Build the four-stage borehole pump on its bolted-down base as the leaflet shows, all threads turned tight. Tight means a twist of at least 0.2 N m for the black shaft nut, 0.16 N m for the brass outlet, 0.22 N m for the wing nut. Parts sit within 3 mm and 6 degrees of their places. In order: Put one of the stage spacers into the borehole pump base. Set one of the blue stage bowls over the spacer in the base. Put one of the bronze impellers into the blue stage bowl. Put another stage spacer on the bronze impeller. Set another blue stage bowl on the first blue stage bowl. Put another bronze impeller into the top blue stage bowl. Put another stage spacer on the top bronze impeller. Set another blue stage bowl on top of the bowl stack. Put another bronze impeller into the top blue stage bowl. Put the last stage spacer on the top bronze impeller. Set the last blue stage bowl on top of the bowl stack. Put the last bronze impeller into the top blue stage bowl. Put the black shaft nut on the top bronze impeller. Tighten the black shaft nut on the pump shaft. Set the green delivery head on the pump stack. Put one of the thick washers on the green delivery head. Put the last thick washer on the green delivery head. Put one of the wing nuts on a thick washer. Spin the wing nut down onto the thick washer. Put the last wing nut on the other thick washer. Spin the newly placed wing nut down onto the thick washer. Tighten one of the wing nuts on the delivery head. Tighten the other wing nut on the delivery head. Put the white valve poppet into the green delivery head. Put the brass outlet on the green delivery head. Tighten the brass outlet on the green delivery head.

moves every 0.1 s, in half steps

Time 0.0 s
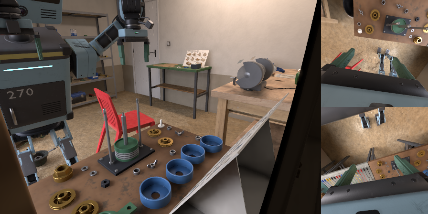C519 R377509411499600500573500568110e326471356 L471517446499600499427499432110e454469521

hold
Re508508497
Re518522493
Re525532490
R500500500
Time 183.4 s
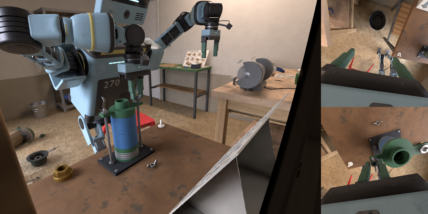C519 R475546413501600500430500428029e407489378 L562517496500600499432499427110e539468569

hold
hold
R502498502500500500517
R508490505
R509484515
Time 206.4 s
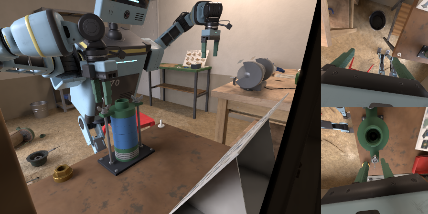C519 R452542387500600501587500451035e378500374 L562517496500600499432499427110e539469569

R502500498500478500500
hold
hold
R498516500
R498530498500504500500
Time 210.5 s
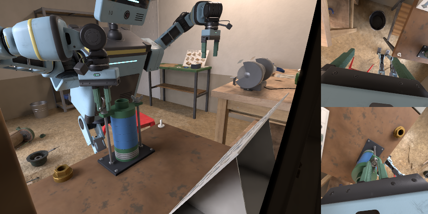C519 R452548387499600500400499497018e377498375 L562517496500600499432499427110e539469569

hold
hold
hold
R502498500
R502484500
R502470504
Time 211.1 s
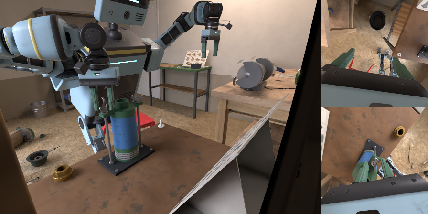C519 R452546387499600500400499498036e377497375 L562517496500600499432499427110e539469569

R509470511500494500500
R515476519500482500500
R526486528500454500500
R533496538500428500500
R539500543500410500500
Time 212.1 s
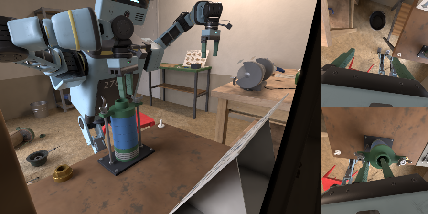C519 R467541405500600500462500407036e399494375 L562517496500600499432499427110e539469569

R535500540500418500500e547498507
R528500532500434500500
R517500521500456500500
R511502513500474500500
R504500506500488498500
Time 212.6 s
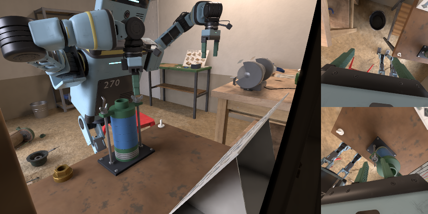C519 R475541413500600500522500402036e408494377 L562517496500600499432499427110e539468569

hold
hold
hold
R500518498
R500536496
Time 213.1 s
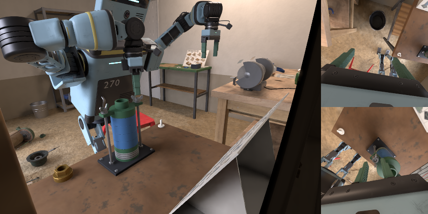C519 R475542413501600500525500403036e408495377 L562517496500600499432499427110e539468569

R500534496
R500522500500500500473
R500510500
hold
hold
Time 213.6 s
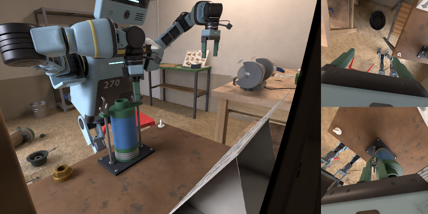C519 R475548413500600500525499403018e408497376 L562517496500600499432499427110e539469569

R500500502500508500500
R500500502500550500500
R498500502502596500500e498480506
R498500502502618500500
R498500502500618500500
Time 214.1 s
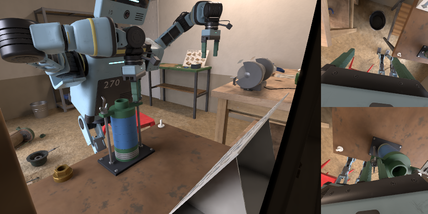C519 R475548413500600500468500405018e408494377 L562517496500600499432499427110e539468569

R496500502500610500500
R496500502502600500500e496482506
R496500502502586500500
R496500502502574500500
R496500502500554500500
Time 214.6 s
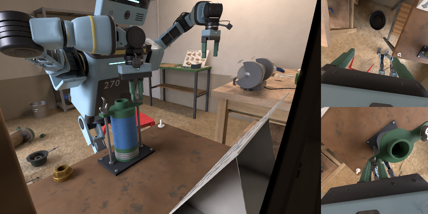C519 R475548413500600499408500461018e407491378 L562517496499600499432499427110e539469569

R496500502500534500500
R496500502502524502500
R496500502502522502500
R496500502500522500500
R496500502500522500500
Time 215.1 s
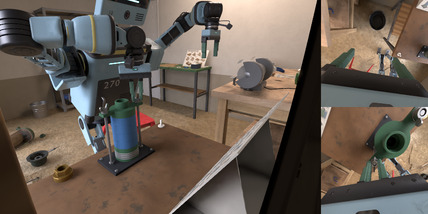C519 R475548413500600500402500482018e407490378 L562517496500600499432499427110e539469569

R496500502502522502500
R496500502502522502500e498488504
R496500502500522500500
R496500500500522500500
R496500500500522502500
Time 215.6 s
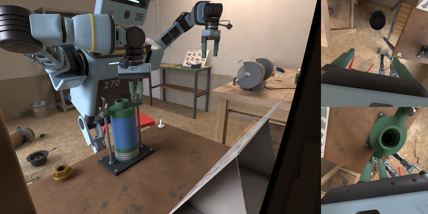C519 R475548414500600500400500502019e407488379 L562517496500600499432499427110e539469569

R496500500500524502500
R496500500500538500500
R496500498500552500500
R496500498500558502500
R494500500500558502500
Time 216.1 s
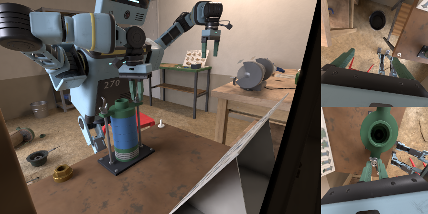C519 R476548413500600500408500539018e407486380 L562517496499600499432499427110e539469569

R494500500500552502500
R494500502502544502500
R494500502502528502500
hold
hold
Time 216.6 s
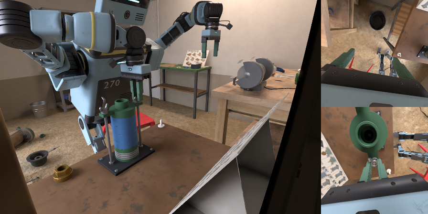C519 R476548413500600500423500564018e407485380 L562517496499600499432499427110e539469569

R498500500500500500500
hold
hold
hold
R500500500
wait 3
R500500500500500500538
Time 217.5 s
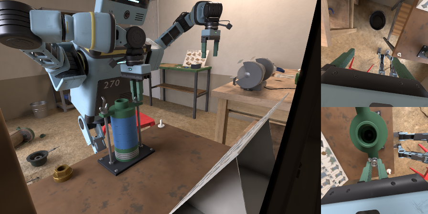C519 R476548413500600500423500564018e407485380 L562517496500600499432499427110e539469569

hold
hold
hold
hold
hold
hold
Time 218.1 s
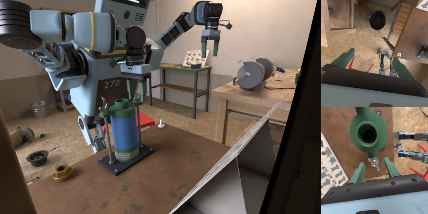C519 R476548413500600500423500564056e407485380 L562517496500600499432499427110e539469569

R498500500500470502500
R494500500500422502500
R496502500498392500500
R498502500498382500500e499518492
R500500500498380500500
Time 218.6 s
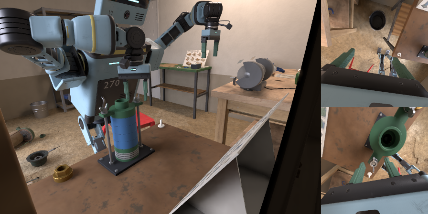C519 R475548413500600499401499488056e407489378 L562517496500600499432499427110e539469569

R502498500500380500500
R500500500500378502500
R502500498498380500500e504516496
R502500500498380500500
R500500502500380500500
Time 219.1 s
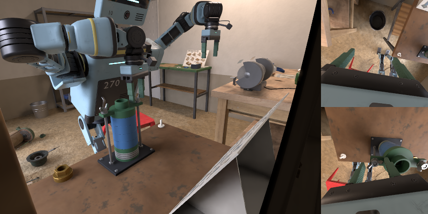C519 R475548413500600499468499405056e408495377 L562517496500600499432499427110e539469569

R500502500500380500500e502516496
R500500500500380500500
R500500502498380500500
R500500500498380500460
R502500500500410500460
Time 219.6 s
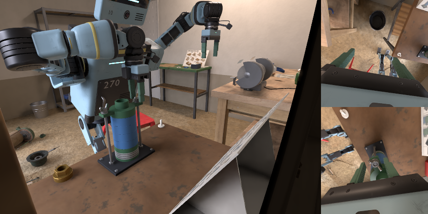C519 R475548413501600500570499428044e409500375 L562517496500600499432499427110e539469569

R500500500500458500460e500502500
R500500500500490500472
hold
hold
hold
R498500502500516502500
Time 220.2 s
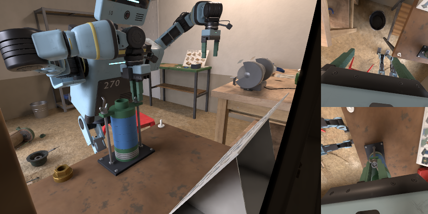C519 R476548413501600500576499436018e409500375 L562517496500600499432499427110e539469569

R498500502500540502500
R498500502500558500500
R496500502500564500500
R496500502502554500500
R496500502502538500500e498492502
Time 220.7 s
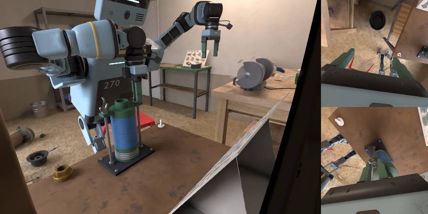C519 R476548413500600499544499410018e409499376 L562517496500600499432499427110e539469569

R496500502500528500500
R500500502500494500500
hold
hold
R498500500
hold
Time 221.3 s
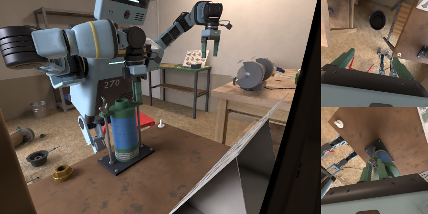C519 R476548413501600500542499409018e409499376 L562517496500600499432499427110e539468569

R498500500500506500500
R498500500500518500500
R498500500500526500500
hold
R498500500500508500500
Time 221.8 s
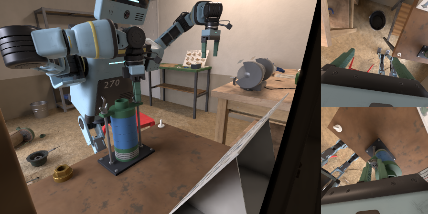C519 R476548413501600499532499405019e409499376 L562517496500600499432499427110e539468569

hold
hold
R500500500500504500512
hold
hold
hold
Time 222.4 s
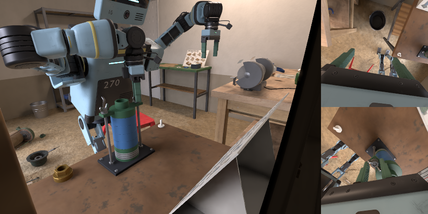C519 R475548413501600499530499405031e409499376 L562517496500600499432499427110e539468569

R500494500
R500478500
R500462504
R503452510
R507456520500500502497
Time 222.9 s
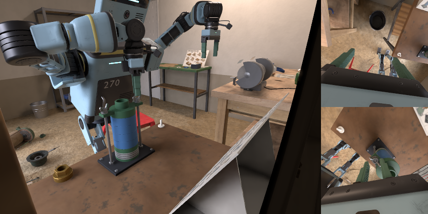C519 R476541414501600499530499405031e409495377 L562517496500600499432499427110e539468569

R517476541
R526502564
R536528588
R539550602e585500536
R541566605e589508542
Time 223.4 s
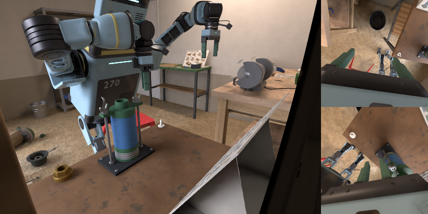C519 R483544432500600499530499405028e425493383 L562517496500600499432499427110e539469569

R539572602e589518546
R539580598e588530548
R536586590502498498500e582534550
R531600578
R526602564
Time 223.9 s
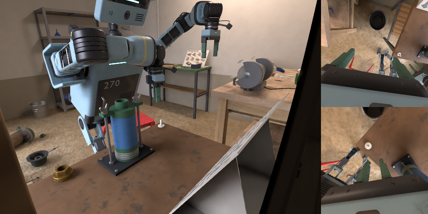C519 R493566457500600499531499405028e448501397 L562517496500600499432499427110e539469569

R517600545
R510586525
R505562510
R502536502
R500516500
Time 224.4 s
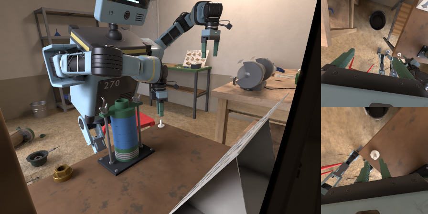C519 R496585464500600500531500405028e455512402 L562517496500600499432499427110e539469569

hold
hold
R504512498
R506522496
R504528498500500502500
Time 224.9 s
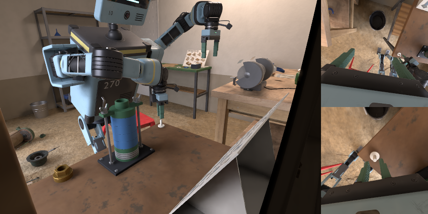C519 R497588464500600500531500405028e455514402 L562517496500600499432499427110e539469569

R502528498
R500524500
R500518500500500500472
R500510500
hold
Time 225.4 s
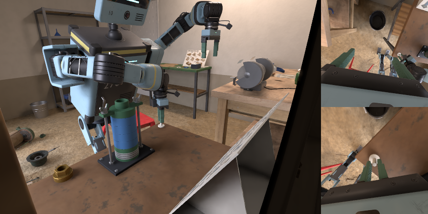C519 R497594464499600500531500405012e456518403 L562517496500600499432499427110e539469569

hold
R500498500
R500484500
R500462498
R500428496e489452493
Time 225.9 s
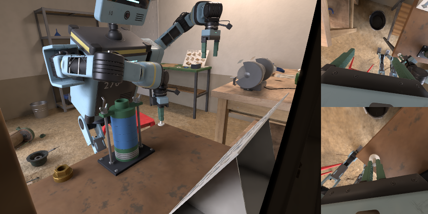C519 R497590464500600500531500405010e456515402 L562517496500600499432499427110e539469569

R495398492e483436489
R491382487e477432488
R486382475e467434480
R481382463
R475388452
